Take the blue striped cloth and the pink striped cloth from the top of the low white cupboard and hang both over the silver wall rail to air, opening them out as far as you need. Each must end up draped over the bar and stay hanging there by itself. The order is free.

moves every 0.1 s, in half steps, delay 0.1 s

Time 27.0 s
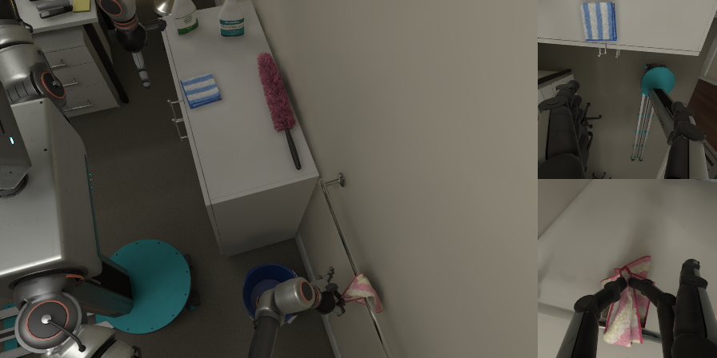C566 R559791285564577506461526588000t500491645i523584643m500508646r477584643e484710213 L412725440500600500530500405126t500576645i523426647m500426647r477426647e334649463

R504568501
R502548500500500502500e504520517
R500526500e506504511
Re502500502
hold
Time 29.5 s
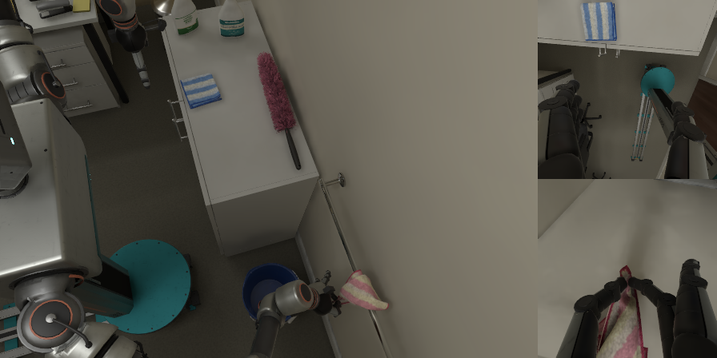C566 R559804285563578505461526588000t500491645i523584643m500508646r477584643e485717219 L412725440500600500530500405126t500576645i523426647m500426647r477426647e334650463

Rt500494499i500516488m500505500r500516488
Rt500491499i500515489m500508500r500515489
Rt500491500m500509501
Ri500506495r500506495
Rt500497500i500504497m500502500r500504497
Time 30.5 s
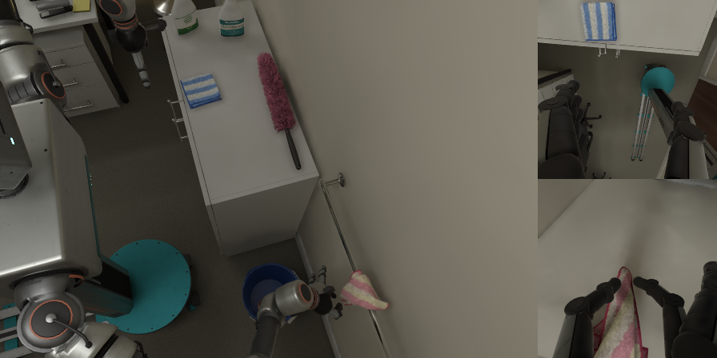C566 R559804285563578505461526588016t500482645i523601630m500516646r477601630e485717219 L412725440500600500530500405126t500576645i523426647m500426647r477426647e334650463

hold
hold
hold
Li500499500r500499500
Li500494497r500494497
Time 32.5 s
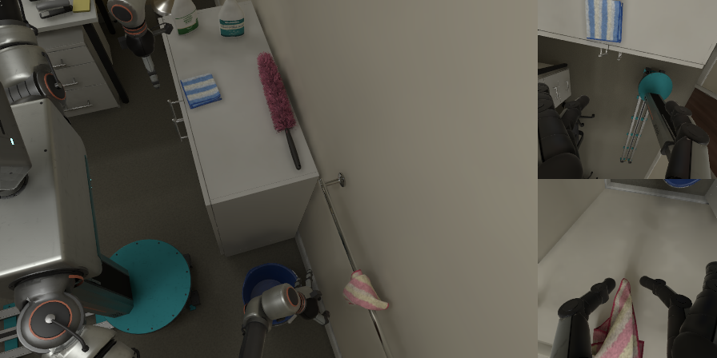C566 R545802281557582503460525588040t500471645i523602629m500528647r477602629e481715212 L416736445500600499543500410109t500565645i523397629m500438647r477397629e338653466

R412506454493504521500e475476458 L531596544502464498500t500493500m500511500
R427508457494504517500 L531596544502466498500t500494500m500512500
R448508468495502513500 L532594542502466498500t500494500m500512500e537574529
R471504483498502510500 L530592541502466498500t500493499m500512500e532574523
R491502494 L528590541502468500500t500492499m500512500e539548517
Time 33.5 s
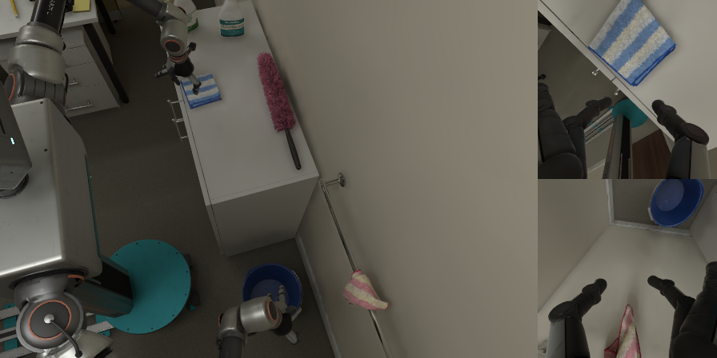C566 R525804269543590497459523588059t500461645i523602629m500537646r477602629e474710201 L432788468498600499589501454055t500544645i523397629m500472647r477397629e368675478

L512538519501486496500t500489500m500505500
L507516508500492498500t500488500m500503500
L502504500t500488500
L502500500502500498500t500488500
Lt500495499i500501501m500508498r500501501
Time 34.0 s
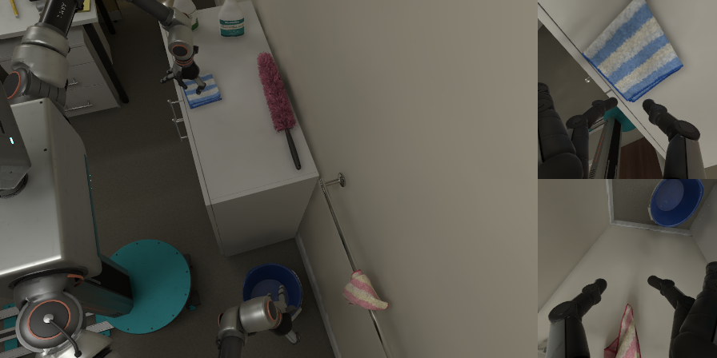C566 R525804269543590497459523588059t500461645i523602629m500537646r477602629e474710201 L434795472499600500593500463034t500530645i523397629m500479647r477397629e376678478

Lt500498500i500500499m500501500r500501500
L500502500t500498500i500500499r500500499
L498516498t500497500i500499499m500497501r500499499
L499534496
L499540496i500500501e540506494
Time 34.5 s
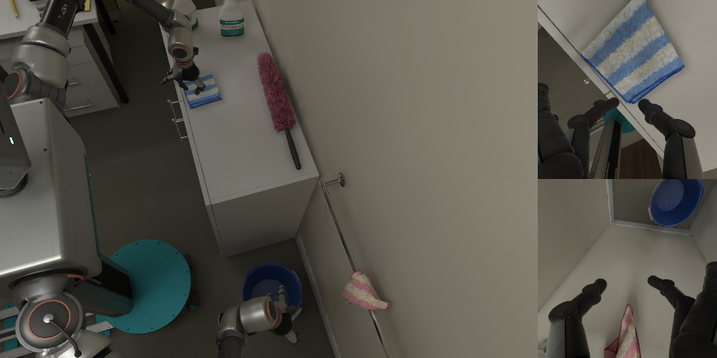C566 R525804269543590497459523588059t500461645i523602629m500537646r477602629e474710201 L434798472500600500593500462027t500525645i523397628m500480647r477397629e377679478

L501540496i500501501m500499500e538502494
L501534496t500499500e541504493
L499528496498500500500e548492488
L498524481494502501500e575474476
L500522492498500500500e599460460
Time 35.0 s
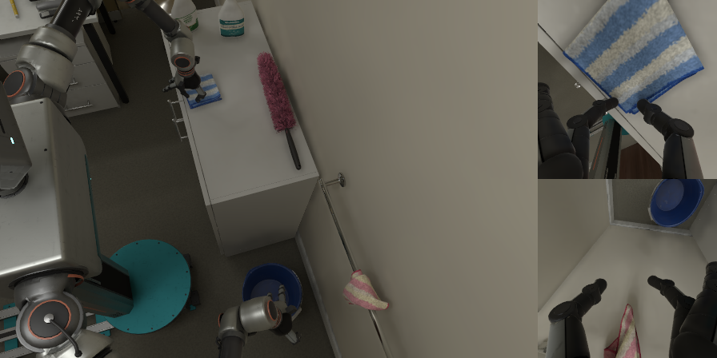C566 R525804270543590497459523588059t500461645i523602629m500537646r477602629e474710201 L434808470499600499593500462026t500523645i523398629m500479647r477397629e389679476

L501512513504498499500e577472466
L500502516
hold
hold
L500504500500500500500
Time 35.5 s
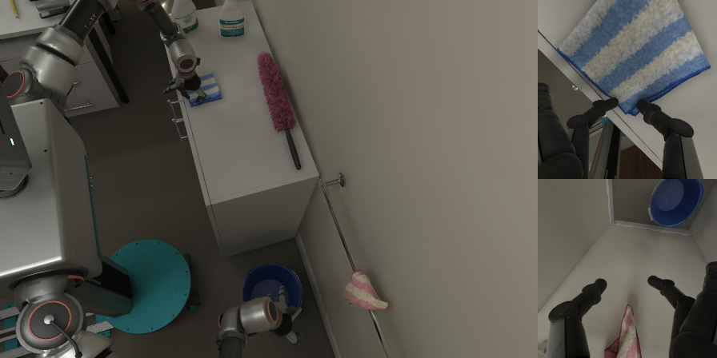C566 R525804269543590497459522588059t500461645i523602629m500537646r477602629e474710201 L434809471500600500593500462025t500522645i523398629m500480646r477397629e403674470

Lm500499500
Lt500499500m500501500
Lt500496500m500504500
L498504500
Lt500496500m500505500
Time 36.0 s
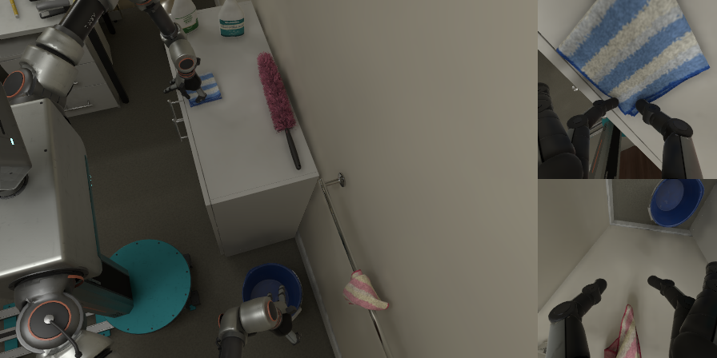C566 R525804269543590497459522588059t500461645i523602629m500537646r477602629e474710201 L434809471500600500593500462022t500520644i523398629m500481646r477397629e404673470

Lt500496500m500505500
Lt500496500
Lm500505500
Lt500496500m500505500
Lm500505500
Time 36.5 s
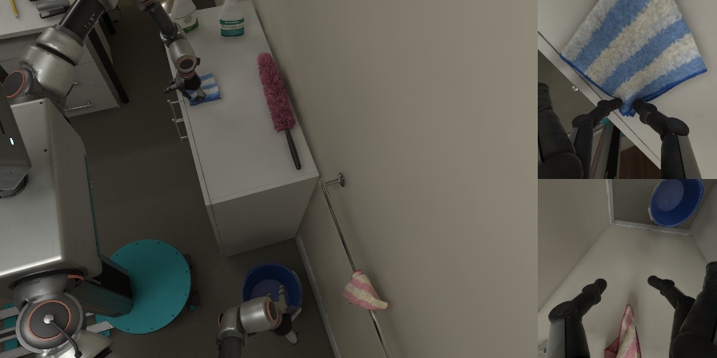C566 R525804269543590497459522588059t500461645i523602629m500537646r477602629e474710201 L434809471500600500593500462013t500516644i523398629m500486647r477397629e404673470

Lt500496501m500505500
Lm500505500
Lt500496501m500506500
Lt500495500m500506500
Lt500494499m500507499
Lt500494499m500507499
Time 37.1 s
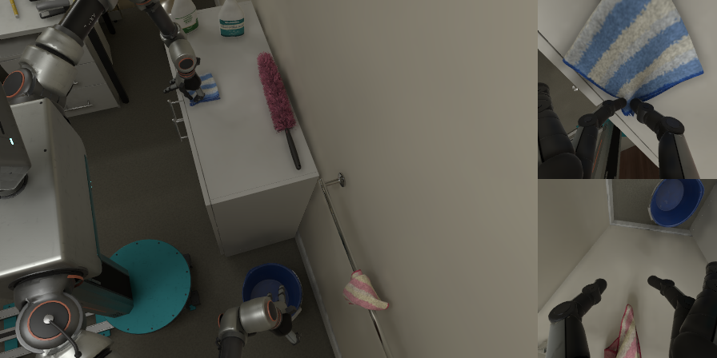C566 R525804269543590497459522588059t500461645i523602629m500537646r477602629e474710201 L434809471500600500593500462003t500512645i523398629m500492648r477397629e404673470

Lt500497499m500506498
Lt500488495i500503503m500520490r500504504
Lt500479489i500506505m500532480r500506505
Lt500475486m500537474r500506505
Li500506505r500506505
Li500506505r500506505
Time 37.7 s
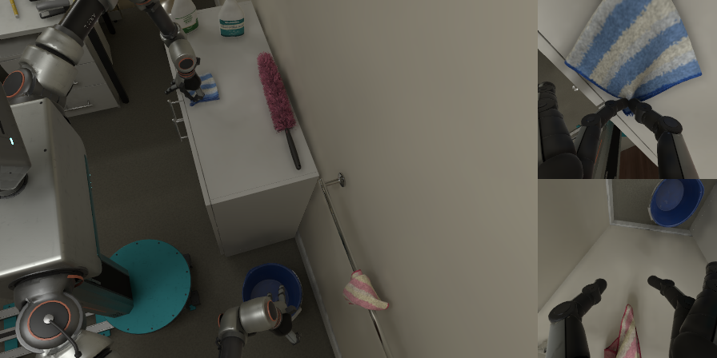C566 R525804269543590497459522588059t500461645i523602629m500537646r477602629e474710201 L434809471500600500593500462000t500510645i523403634m500495647r477403634e404673470

Li500507505r500506505
Li500507505r500507505
hold
Li500505503
Lr500502501
Lr500502501
L498502498i500503502r500503502
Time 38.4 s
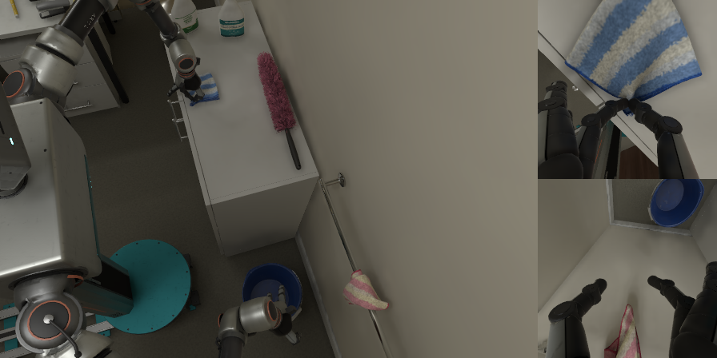C566 R525804269543590497459522588059t500461645i523602629m500537646r477602629e474710201 L434809471500600500593500462000t500510645i523414641m500495647r477412640e404673470

L498484498i500503502r500503502
L498460498m500535476r500503502
L500440500500500500500i500501500r500501500
L502428500500502498500i500499499
L501414504501504496500i500499499
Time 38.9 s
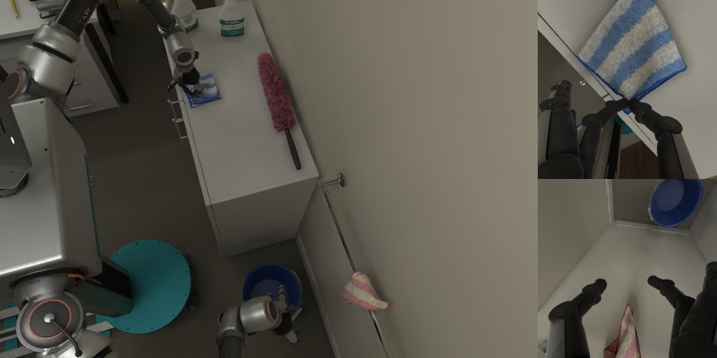C566 R525804270543590497459523588059t500461645i523602629m500537646r477602629e474710201 L434799471500600500593500462000t500510645i523417643m500496647r477416643e401666469

L502402509501504496500i500502501r500503501
L504396509501504496500r500504502
L504394509501506494500r500505502
L505394503502506492500i500502501r500505502e440432475
L507394497504506493500e446432468
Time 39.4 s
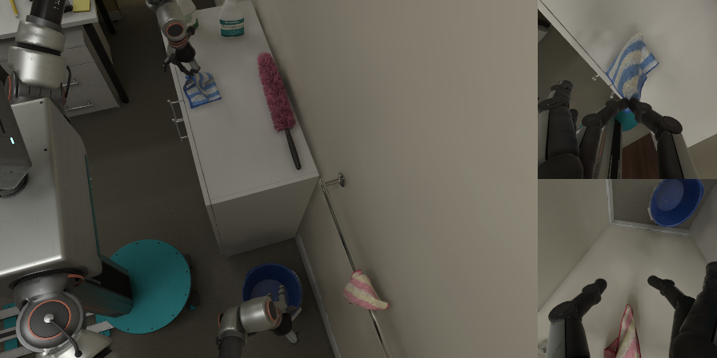C566 R525804270543590497459522588059t500461645i523602629m500537646r477602629e474710201 L435771474507600502591495458000t500510645i523418644m500496647r477419644e386647466

L509394488504506493500
L511394478504506491500i500501500e430452472
L513398468505506487500e424464475
L513404460505506487500i500501500e422476481
L515408450505508487500i500502501e422492491
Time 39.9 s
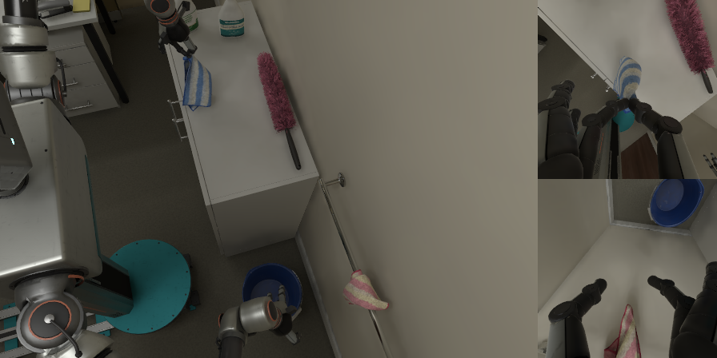C566 R525804269543590497459522588059t500461645i523602629m500537646r477602629e474710201 L438742468517598506587488453000t500510645i523420644m500496647r477422645e368631457

L516410444505508485500e428496490
L517414442506506483500e439498489
L517416442505506485500e450494485
L515430452505506487500e464498488
L510450465502504490500e474506498
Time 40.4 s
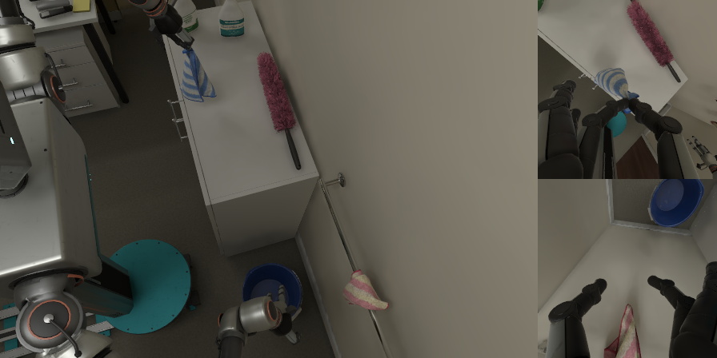C566 R525804270543590497459522588059t500461645i523602629m500537646r477602629e474710201 L442720454531595511582479447000t500510645i523422645m500496647r477422645e350628453

L506474481e485510505
L503492495500502498500e495506505
hold
hold
hold
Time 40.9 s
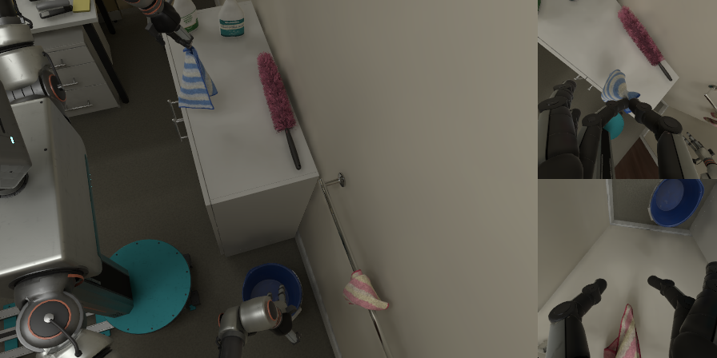C566 R525804270543590497459523588059t500461645i523602629m500537646r477602629e474710201 L444713449536593512580476445000t500510645i523422645m500497647r477422645e346629453

hold
hold
hold
hold
hold
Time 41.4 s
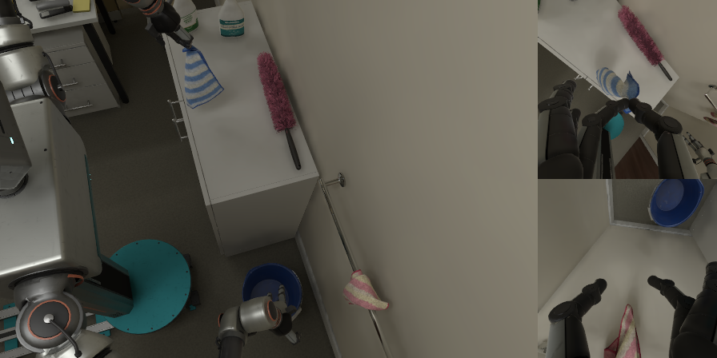C566 R525804270543590497459523588059t500461645i523602629m500537646r477602629e474710201 L444713449536593511580476445000t500510645i523422645m500497647r477422645e346629453

L500500500
hold
hold
hold
hold
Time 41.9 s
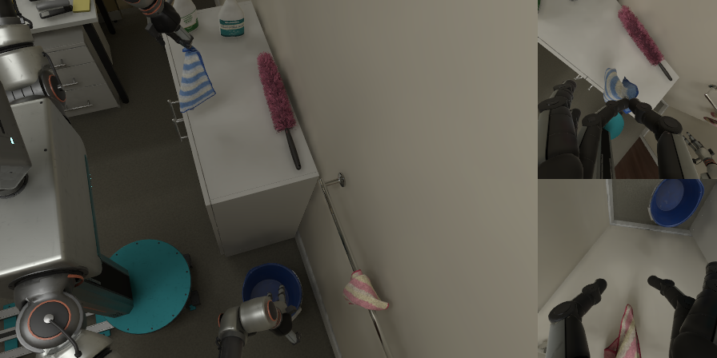C566 R525804269543590497459523588059t500461645i523602629m500537646r477602629e474710201 L444713449536593511580476445000t500510645i523422645m500497647r477422645e346629453

hold
hold
hold
hold
hold
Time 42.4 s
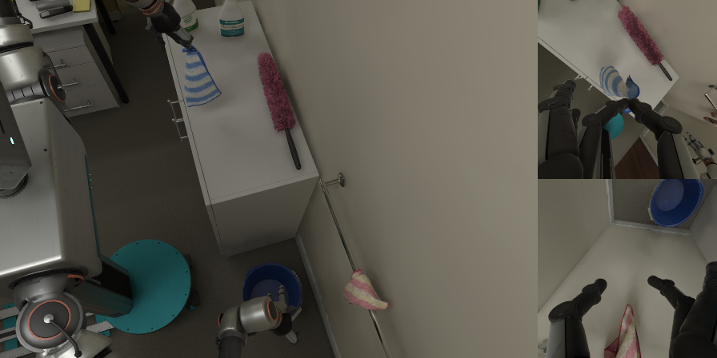C566 R525804269543590497459523588059t500461645i523602629m500537646r477602629e474710201 L444713449536593511580476445000t500510645i523422645m500497647r477422645e346629453

hold
hold
hold
hold
hold
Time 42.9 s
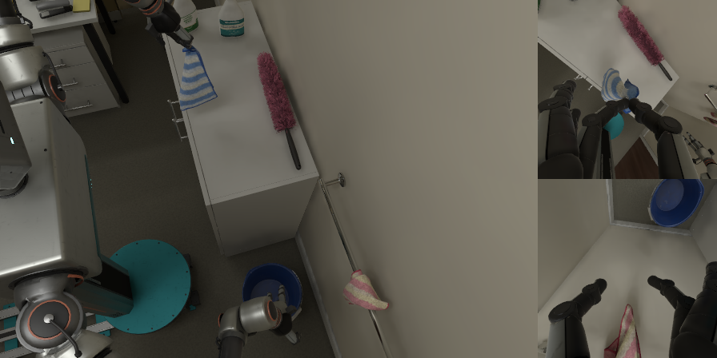C566 R525804269543590497459523588059t500461645i523602629m500537646r477602629e474710201 L444713449536593511580476445000t500510645i523422645m500497647r477422645e346629453

hold
hold
hold
hold
hold
